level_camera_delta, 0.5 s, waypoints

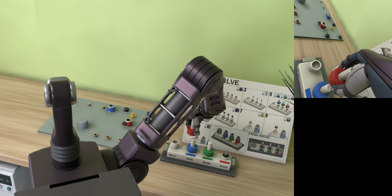R 211 744 1039, 0 100 1, -34 -1 94, 32, tips 13 15 104, 20 60 105, 5 61 105, -8 34 48, -18 35 43. Base. Camera 877, 2 51 86, 100 -5 0

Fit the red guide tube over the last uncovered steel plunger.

R612500455499503500485t502521495i499490497m499489496r500501499l500500500 B500500500
